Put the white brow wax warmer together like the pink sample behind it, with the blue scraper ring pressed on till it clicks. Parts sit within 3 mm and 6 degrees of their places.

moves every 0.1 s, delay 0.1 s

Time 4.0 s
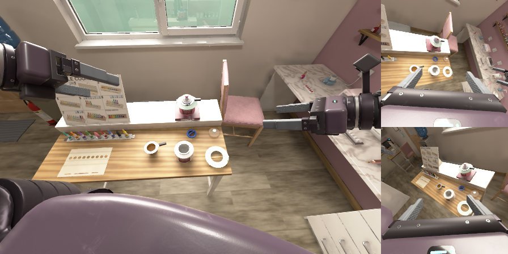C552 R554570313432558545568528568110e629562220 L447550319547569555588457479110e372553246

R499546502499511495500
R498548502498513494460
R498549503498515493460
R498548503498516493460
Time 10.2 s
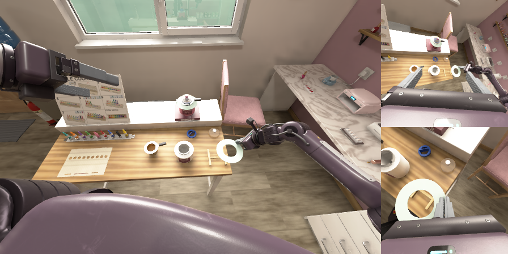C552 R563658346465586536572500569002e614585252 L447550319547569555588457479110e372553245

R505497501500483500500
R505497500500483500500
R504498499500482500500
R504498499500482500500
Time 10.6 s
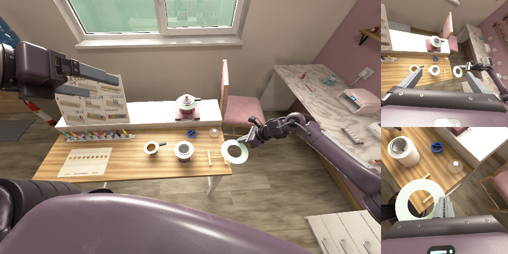C553 R566657347457586526551500586002e612582258 L447550319547569555588457479110e372553245

R505499498500482500500
R507500497500483500500
R511500495500487500500e495485515
R515500494500492500500e499485509
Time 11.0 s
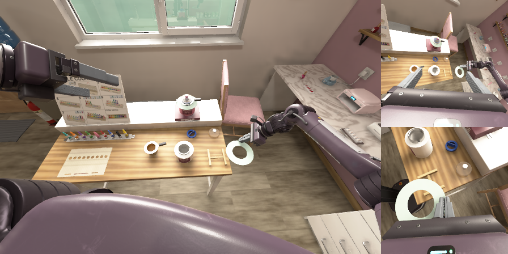C553 R568657347451586513525500597002e609578266 L446550319547569555588457479110e372553245

R512499495e500492504
Re499497503
hold
hold
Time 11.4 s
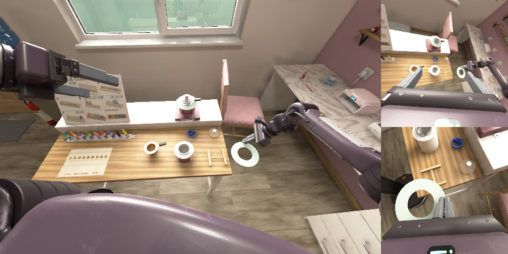C553 R572657345450586509518500598002e609574268 L446550319547569555588457479110e372553245

hold
hold
B500499502
B499497508
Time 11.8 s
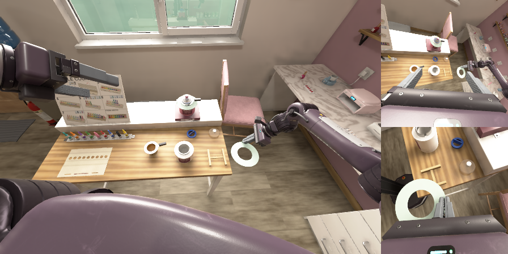C553 R572657346450586509518500598002e609574268 L446550319547569555588457479110e372553245

B498494516
B498491524
B497488532
B496486540
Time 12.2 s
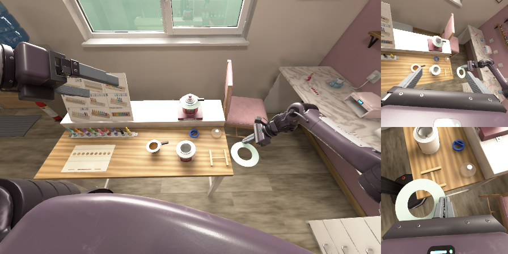C553 R572657345450586509519500598002e609574268 L447550319547569555588456479110e372553245

B496483548
B495480554
B495478560
B495476565
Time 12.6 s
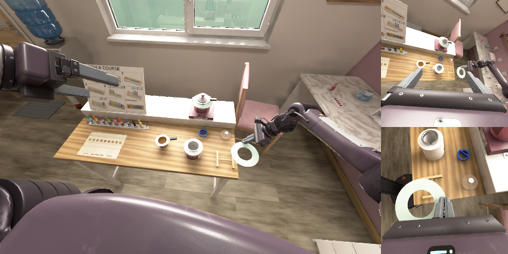C553 R572657345450586509519500598002e609574268 L447550319547569555588456479110e372553245

B494475570
B494473574
B494472577
B494471580
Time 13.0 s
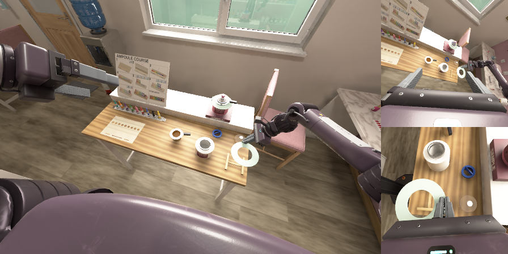C553 R572657346450586509518500598002e609574268 L447550319547569555588457479110e372553245

B493470581
B493470581
B494471581
B494471580
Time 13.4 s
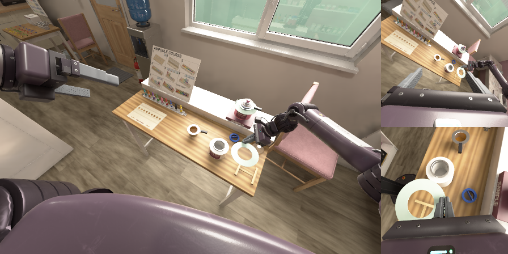C553 R572657346450586509518500598002e609574268 L447550319547569555588456479110e372553245

B494472577
B494473574
B494474570
B494476566
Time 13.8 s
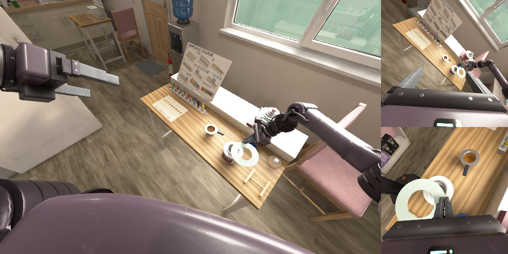C552 R572657346450586509518500598002e609574268 L447550319547569555588456479110e372553245

B495478560
B495480554
B496483548
B497486541
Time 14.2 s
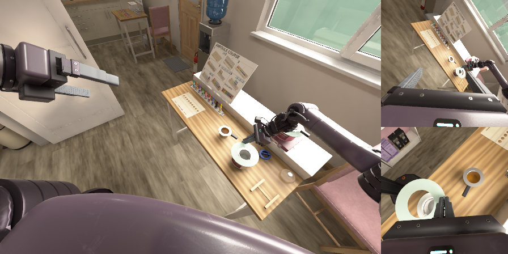C552 R572657346450586509519500598002e609574269 L446550319547569555588457479110e372553245

B497488533
B497491525
B498494517
B499497508
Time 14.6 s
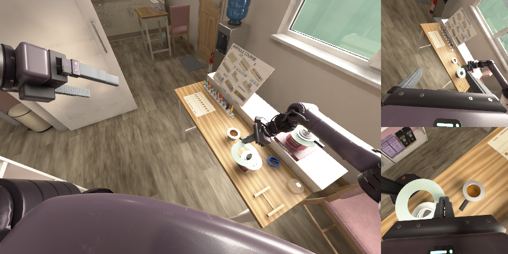C553 R572657346450586509518500598002e609574268 L447550319547569555588457479110e372553245

hold
hold
R511500496
R520500493500499500500e504491499
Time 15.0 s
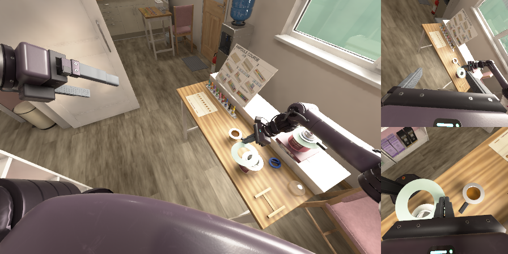C553 R572657346450586509519500598002e609574268 L447550319547569555588457479110e372553245

R517502492500493501500e497486509
R508503494500486500500e487484521
R501504497500483500500e480480526
R498504498500483499500e479479526
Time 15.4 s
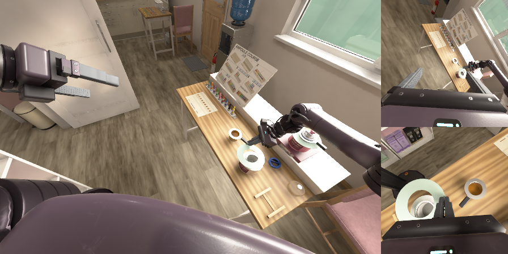C552 R578659343449586504508500600002e608569272 L446550319547569555588457479110e371553245

R497504497500483499500e477482523
R497505494500482499500e476486520
R498506493500482500500e475492519
R497508492500482500500e476496517
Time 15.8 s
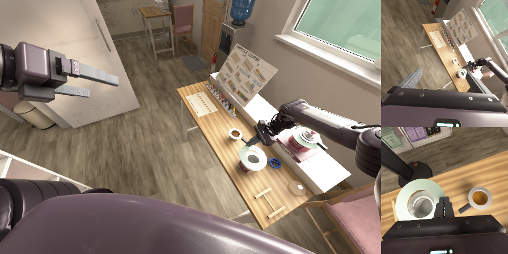C553 R577661342450586490481500598002e600561281 L446550319547569555588456479110e372553245

R498510493500485500500e479502512
R500511495500490500500e484506508
R500508497500495500500e490506504
Re495504502
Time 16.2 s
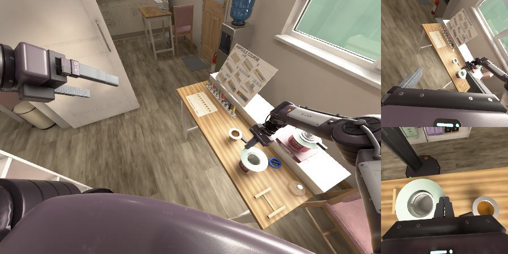C553 R576665340454586479460500591002e591560287 L446550319547569555588457479110e372553245

R501500497
R501499497501500500500
R501499498
hold
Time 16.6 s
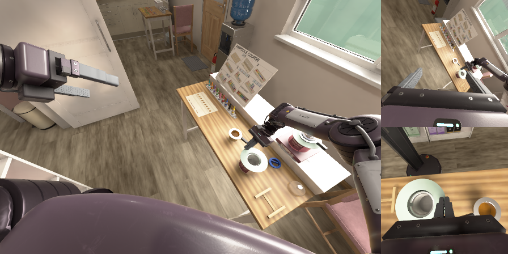C553 R576666340454586479458500591002e591560287 L446550319547569555588457479110e372553245

R500504498
R500509498
R501510498
R501509498
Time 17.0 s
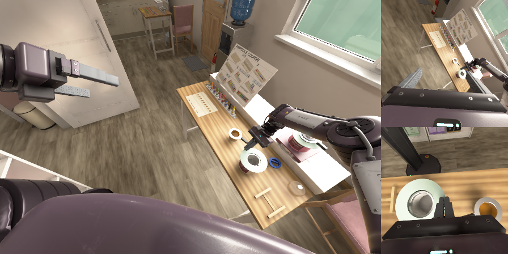C553 R576668340454586479458500591002e590562287 L446550319547569555588457479110e372553245

R500506498
hold
hold
hold
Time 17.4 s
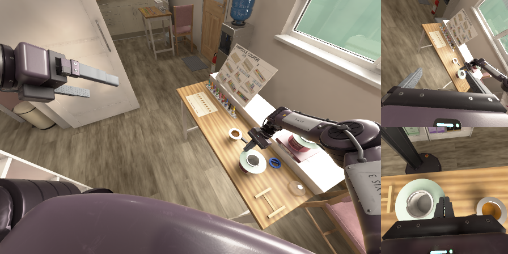C553 R576671340454586479458500591002e589564287 L446550319547569555588457479110e372553245

R501500499500500500518
hold
hold
hold
hold
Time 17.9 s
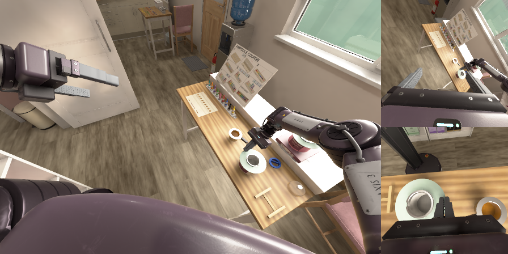C553 R576671340454586479458500591002e589565287 L447550319547569555588456479110e372553245

hold
hold
R500498498
hold
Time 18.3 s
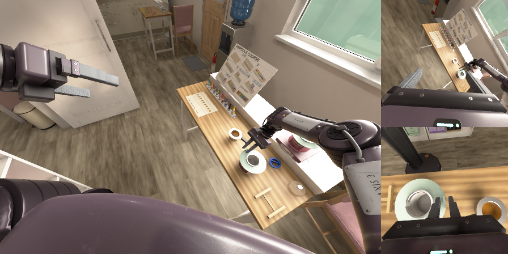C553 R576671340454586479458500591020e589565287 L446550319547569555588457479110e372553245

hold
hold
R506489501
R510480503500502500500
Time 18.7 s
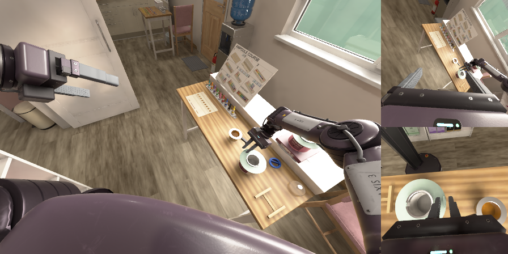C553 R577670340454586479458500591020e589564287 L446550319547569555588457479110e372553245

R511480504500508500500
R509485503500515501500
R508489503500518501500
R507492503500519500500
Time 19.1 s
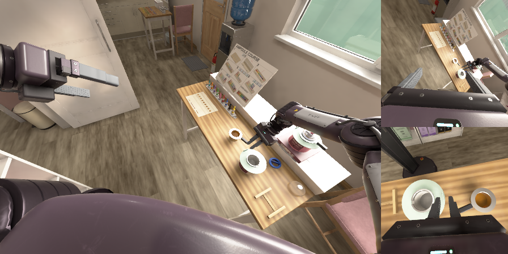C553 R581663342451586486473500596020e595559285 L447550319547569555588456479110e372553245

R505494503500519500500
R505495504500518500500
R505497505500518500500
R505498505500519501500
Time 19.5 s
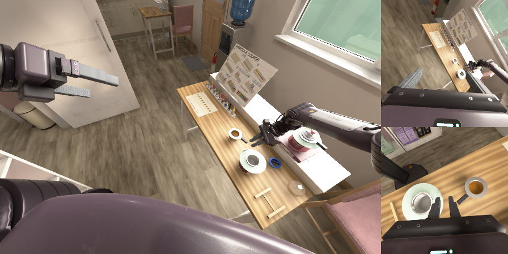C553 R583661345449586500501500600020e604558278 L446550319547569555588457479110e372553245

R505498506501519501500
R505498506501519500500
R505500506500519500500
R504501506500519500500
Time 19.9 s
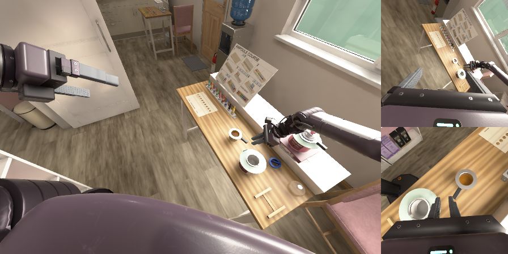C553 R585660348451586515530500595020e611559271 L446550319547569555588457479110e372553245

R503502506500519500500
R502504507501519500524
R501505506501518500500
R500505505500518501500
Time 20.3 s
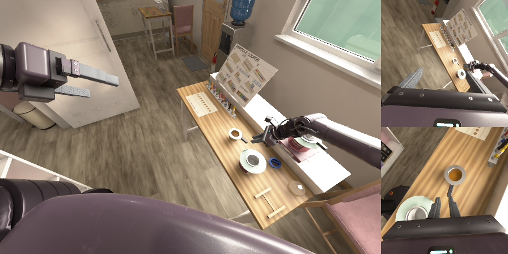C553 R586662351458586529556500583020e615563265 L446550319547569555588457479110e372553245

R499506505500519501500
R498507505501518500500
R497509505501514500500
R497511505500510500500
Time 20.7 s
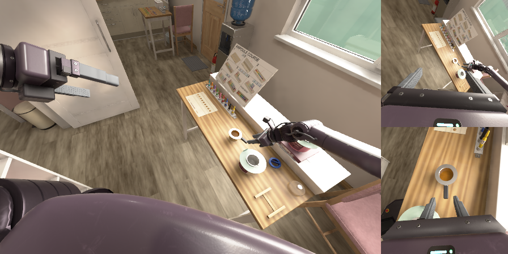C553 R586665354466586539576500565044e616566261 L446550319547569555588457479110e372553245

R498507504
hold
R500499499501500500500
R500499498
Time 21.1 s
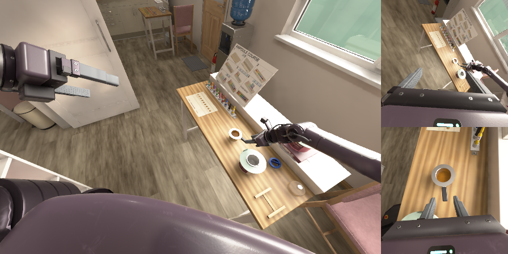C553 R585668356469586541580500560044e615569262 L447550319547569555588457479110e372553245

hold
hold
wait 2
R499499499
hold
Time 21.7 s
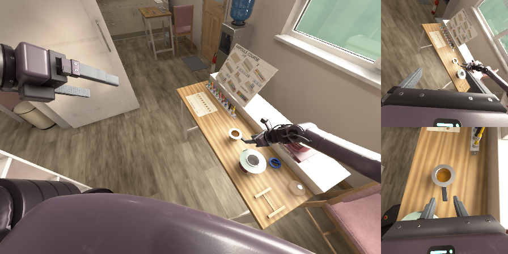C553 R585668356469585542580500560044e616569262 L446550319547569555588457479110e372553245

hold
hold
R497508503
R494516507500501500500
R493519508
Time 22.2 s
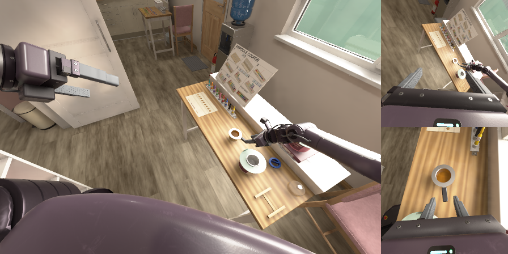C552 R584669357469585542580500560044e614570263 L446550319547569555588457479110e372553245

R494517508
R495514505
R497509503500500499460
R498505502500500499460
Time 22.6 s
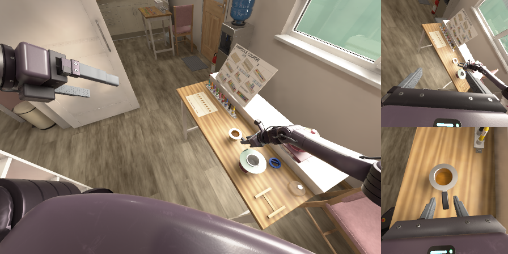C553 R582677360469586542581500559044e609575267 L447550319547569555588457479110e372553245

R499503500500500500460
hold
hold
R500499499501500500467
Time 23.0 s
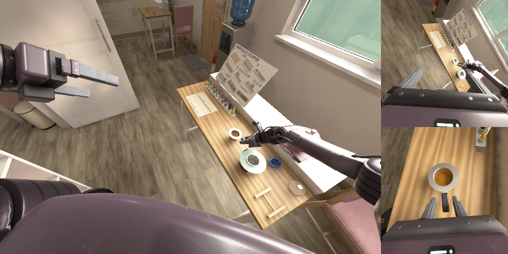C553 R581679361470586541581500559033e607576269 L446550319547569555588457479110e372553245

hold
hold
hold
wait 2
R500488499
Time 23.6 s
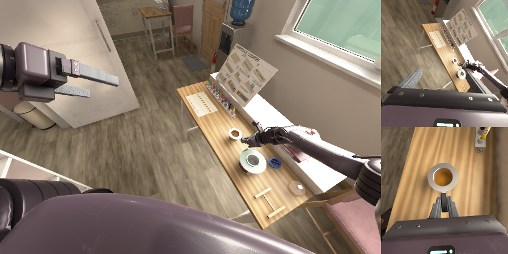C553 R581679361470586542581500559015e608576269 L446550319547569555588457479110e372553245

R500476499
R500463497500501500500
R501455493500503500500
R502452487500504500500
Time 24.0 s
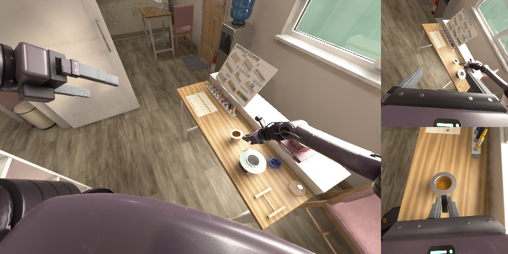C553 R581667360471586542581499558017e612571266 L446550319547569555588456479110e372553245

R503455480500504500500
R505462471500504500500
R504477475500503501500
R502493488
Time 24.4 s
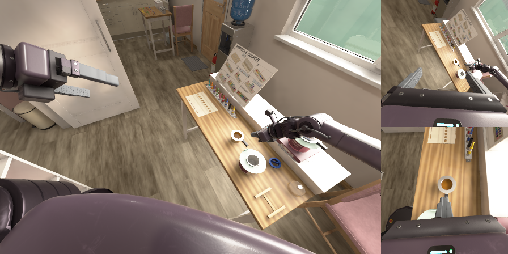C552 R582649351474585545585499552000e621562255 L446550319547569555588456479110e372553245

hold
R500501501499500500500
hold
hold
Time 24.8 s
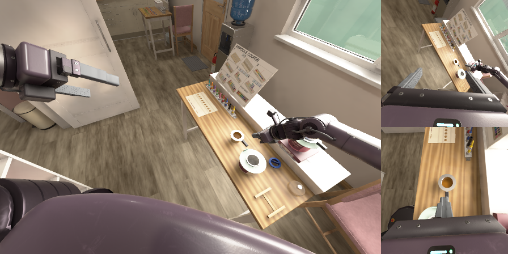C553 R583649350473586544585500552000e622561252 L447550319547569555588457479110e372553245

hold
R501510498497502498540
R503521499494504496540
R502529500491505495540
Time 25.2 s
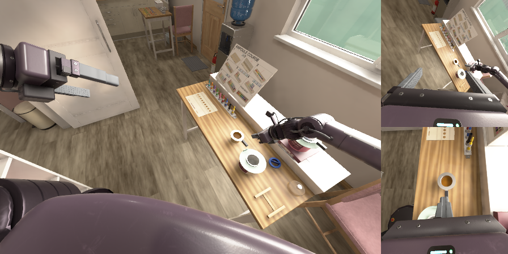C552 R583652350476588542586500550000e622561254 L446550319547569555588457479110e372553246

R501532502489506494540
R499529503491505495540
R498521503495503497539
R499511500498502499500
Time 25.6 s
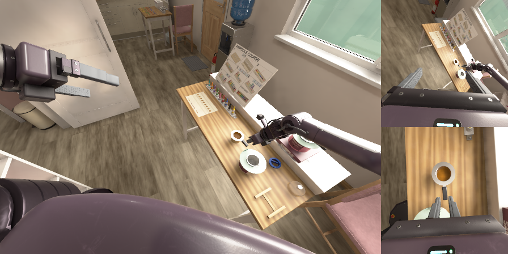C553 R583665351485594531590500544026e615565264 L447550319547569555588457479110e372553245

hold
hold
hold
hold
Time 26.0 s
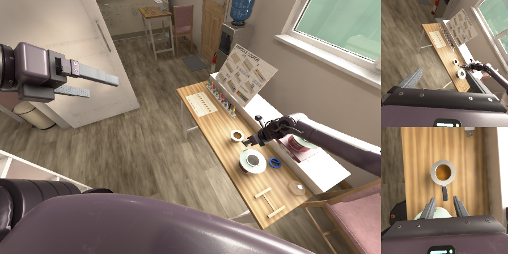C552 R583667351486594530591500542044e613567267 L446550319547569555588457479110e372553245

hold
R499508503
R498517505
R497521506
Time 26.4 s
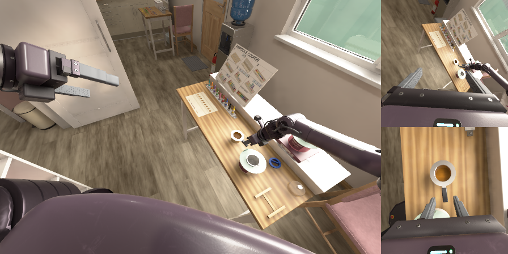C553 R583669352486594530590500543044e612568267 L447550319547569555588457479110e372553245

R497520506
R498516504
R499511503501500499460
R500506501501500499460
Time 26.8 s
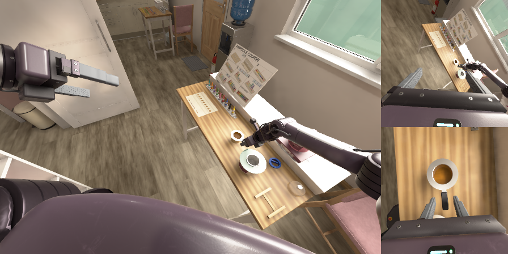C553 R582678355486594530590500543044e607573271 L446550319547569555588457479110e372553245

R499503500500500500460
hold
hold
R501499498500500500469
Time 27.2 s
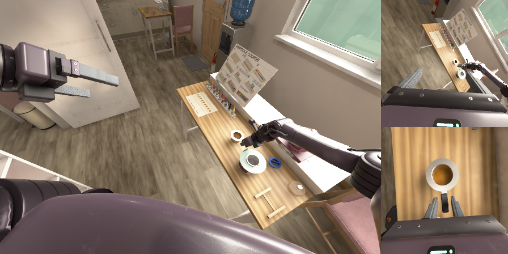C553 R581679356486594530590499543024e605574272 L446550319547569555588457479110e372553245

hold
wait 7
R501499499
hold
hold
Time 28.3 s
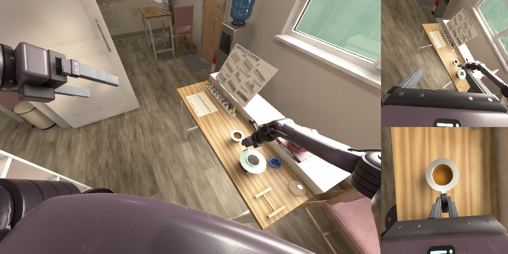C553 R582679356486594530590499543015e605574272 L446550319547569555588457479110e372553245

hold
R501489498
R501477498
R502465498
R501457495
